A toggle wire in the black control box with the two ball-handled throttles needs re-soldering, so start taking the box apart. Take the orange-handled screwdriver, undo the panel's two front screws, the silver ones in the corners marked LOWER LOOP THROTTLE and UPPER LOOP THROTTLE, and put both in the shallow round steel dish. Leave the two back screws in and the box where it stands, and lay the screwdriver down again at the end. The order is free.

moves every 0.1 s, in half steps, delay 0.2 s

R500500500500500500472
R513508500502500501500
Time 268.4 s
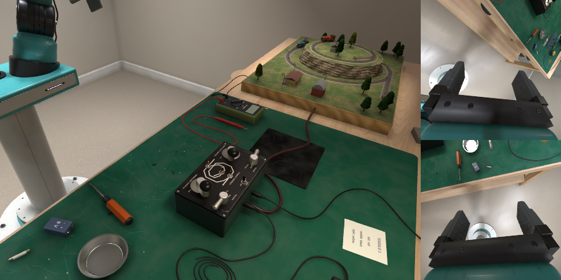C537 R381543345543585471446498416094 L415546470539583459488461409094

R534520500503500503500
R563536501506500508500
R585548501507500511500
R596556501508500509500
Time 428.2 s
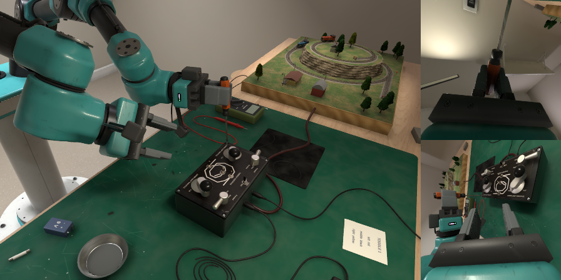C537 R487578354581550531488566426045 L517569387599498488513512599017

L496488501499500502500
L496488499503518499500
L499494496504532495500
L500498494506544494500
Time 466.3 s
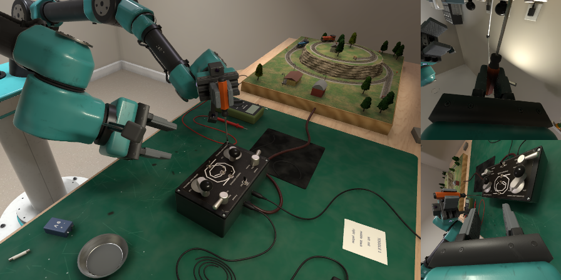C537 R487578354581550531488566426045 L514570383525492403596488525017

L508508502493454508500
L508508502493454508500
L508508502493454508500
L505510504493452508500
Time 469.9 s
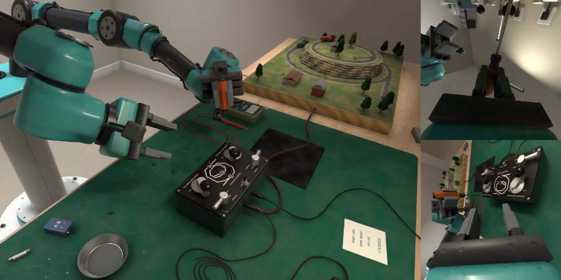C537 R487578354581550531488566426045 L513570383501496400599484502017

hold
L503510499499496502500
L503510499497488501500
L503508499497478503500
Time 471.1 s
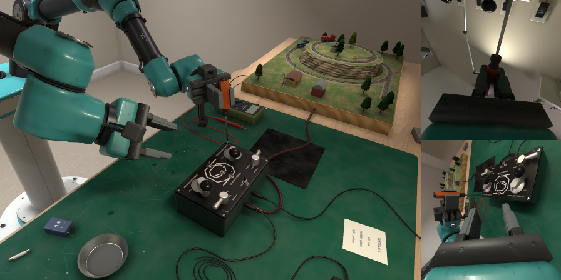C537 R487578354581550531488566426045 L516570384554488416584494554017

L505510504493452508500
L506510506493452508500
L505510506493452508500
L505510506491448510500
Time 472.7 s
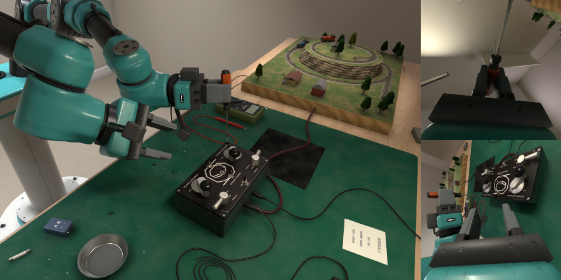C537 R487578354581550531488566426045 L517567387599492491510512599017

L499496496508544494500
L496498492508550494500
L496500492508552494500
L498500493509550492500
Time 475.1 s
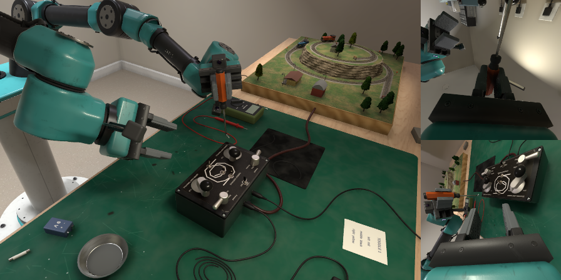C537 R486578355581550532492563422035 L512565384502495400599485502017

R476496511437454472500 L450464505503498503500
R475498513432452468500 L439466500505498504500
R475496513433452467500 L432474491505498504500
R476498511433452467500 L429480484505498504500
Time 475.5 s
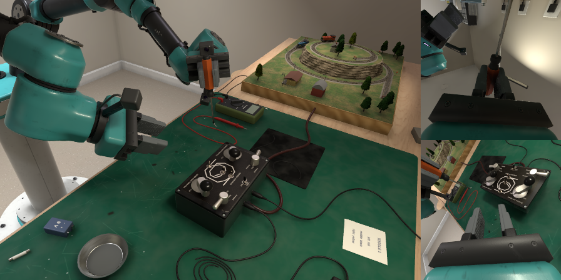C537 R481577357580548536533515407031 L500557384503498400599487503017

R476494511433454467500 L428478484505498504500
R475496513432454464500 L428478484505498504500
R475496513432454462500 L429478484505498504500
R476498511432456462500 L436482484504498501500
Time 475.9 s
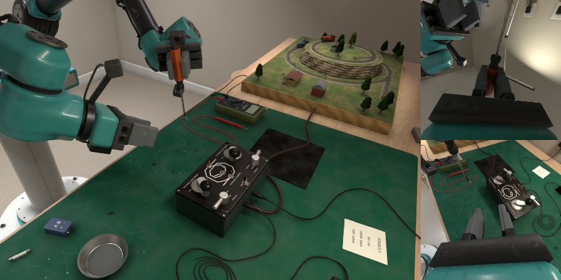C537 R476576360580545540557464426031 L486553381505501400599489505017

R475496513431456460500 L445484487504498501500
R475496513433458460500 L463488493
R475496513433460460500 L480492496
R476494511431460460500
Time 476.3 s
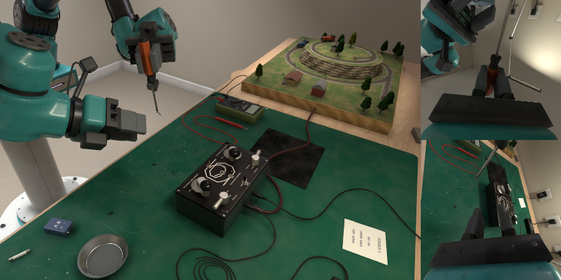C537 R470576362580542543555420476031 L474550378506504400599491506017

R476498511431460458500
R475496513431462458500
R475498513430462457500
R477496514430462455500
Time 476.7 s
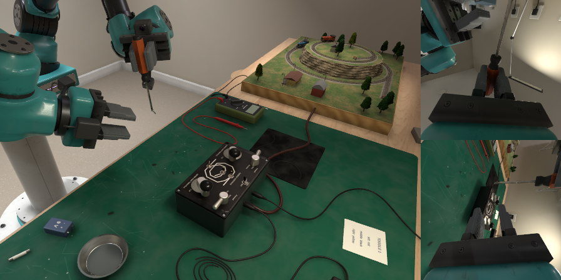C537 R465575365580539546525409534031 L473550377506504400599491506017

R483498516432464456500
R489502522430466455500
R497504522431466453500
R509504519431468453500
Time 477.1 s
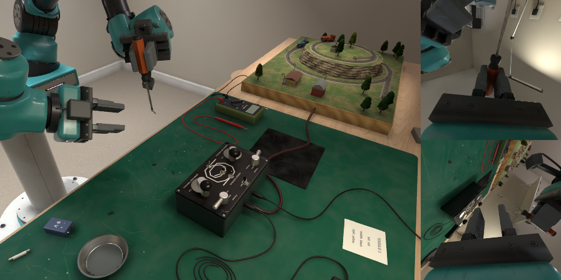C537 R461575370580535548476445580031 L473550378506504400599491506017

R519508519431470453500
R529510522438474456500
R535512521452480466500
R535512521472490481500
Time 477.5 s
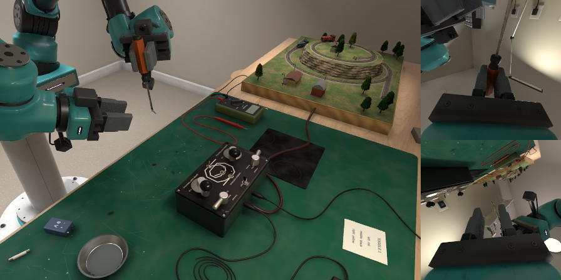C537 R466577374581530550448500585031 L473550377506504400599491506017

R530510518
R516506509500500500500
hold
R500502500
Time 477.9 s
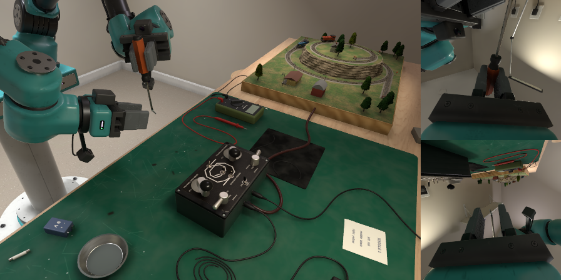C537 R471578377582530550446509583031 L473550378506504400599491506017

hold
R500500500
R500500500500500500492
R508500502
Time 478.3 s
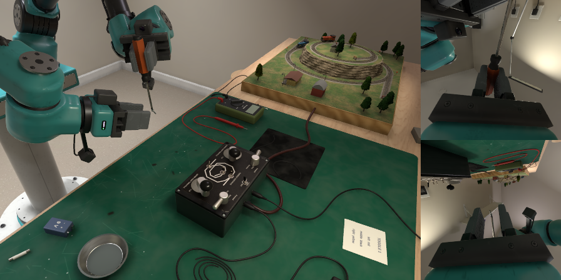C537 R471578377582530550446509584031 L473550378506504400599491506017

R517502507500500500491
R520504510
R515502507500500500482
R507500504
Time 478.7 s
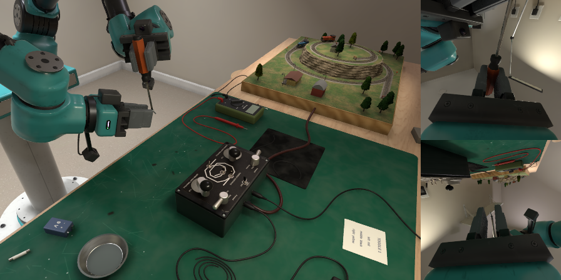C537 R474579378581530550446509584018 L473550378506504400599491506017

hold
hold
hold
hold
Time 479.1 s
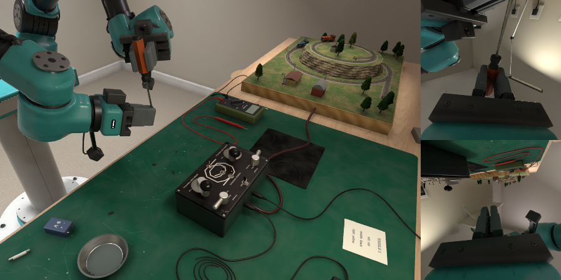C537 R474579379582530550446509584004 L473550378506504400599491506017

L499486502
R499500497 L497476501
R485500489 L497480501
R468502475497500501500 L500494500
R457508445482496511500
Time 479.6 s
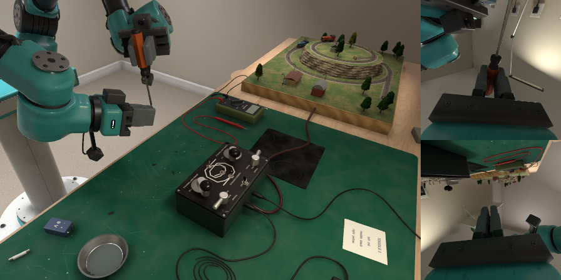C537 R472579377582530550446509584004 L473546378506504400599491506017

R456518413463492524500
R466524393450494533500
R477526384443500535500 L500502500
R482526377441504536500 L500512500
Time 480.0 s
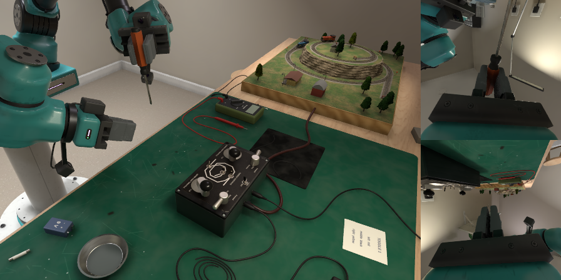C537 R464582361574552543440520578004 L473546378506504400599491506017

R482526377440506538500 L500524500
R484528378438510537500 L500540500
R487532379437512535500 L500552500
R499546397442508532500 L500560500499500502500
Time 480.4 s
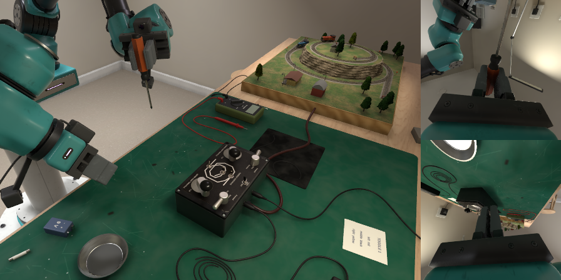C537 R460588334556582510435536567004 L473551378506504400599490506017

R512562422447506530500 L500562500
R517562451462504522500 L500552500
R518548476481502509500 L500536500
R509530490493500502500 L502520501
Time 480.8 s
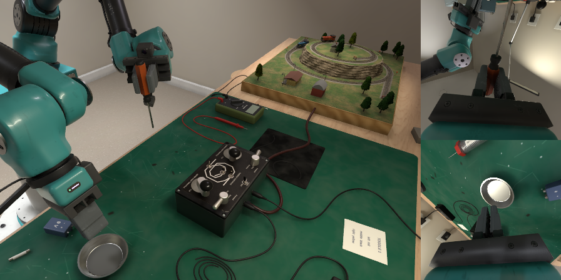C537 R462600316537590476429544555004 L473564378506504400599491506017

R505514497
hold
hold
R500516500
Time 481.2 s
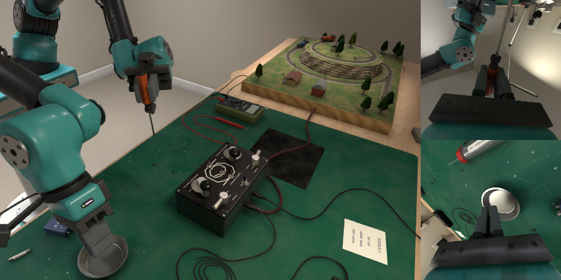C537 R463604315537589473429546553004 L473567378506504400599491506017

R501530498
R501534498
R500526500
R500520500
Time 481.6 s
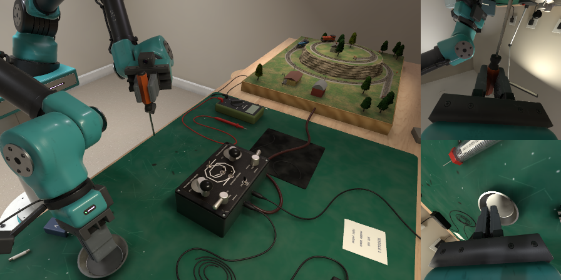C537 R463609315537589473429546553004 L473567378506504400599491506017

R500510500500500500510
R500504500500500500509
hold
hold
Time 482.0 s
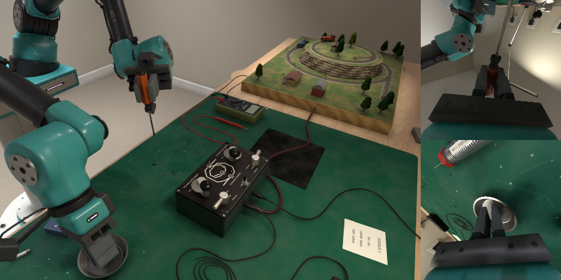C537 R463611315537589473429546553013 L473567378506504400599491506017

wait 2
R495478503
R490454505499502497500
R487424508496508486500
R485410514496512474527
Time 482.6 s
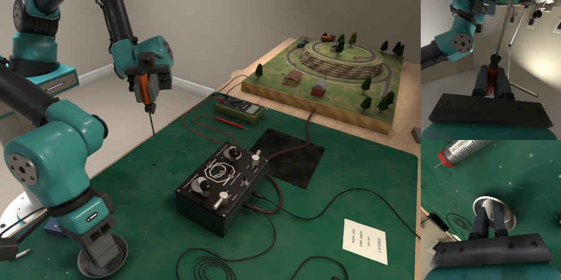C537 R462608315537589473429546553013 L473567378506504400599491506017

R488416524501512465500
R495444530508508461500
R497452530510504461500
R495454530509504463500
